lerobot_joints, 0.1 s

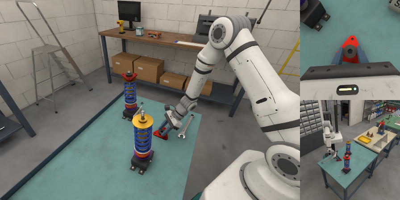R joints 9 48 122 86 35 17, 522 57 25, 19 56 -81, 95 -32 0, 37. Torso joints 476. Camera 112 446 652, 66 -47 -59, -56 -82 3
{"j1.pos": 9.1, "j2.pos": 48.4, "j3.pos": 121.7, "j4.pos": 85.9, "j5.pos": 35.5, "j6.pos": 17.0, "grip.pos": 34, "t1.pos": 476.4}

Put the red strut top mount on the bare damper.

{"j1.pos": 8.9, "j2.pos": 45.0, "j3.pos": 123.1, "j4.pos": 83.7, "j5.pos": 35.5, "j6.pos": 20.4, "grip.pos": 0, "t1.pos": 476.6}
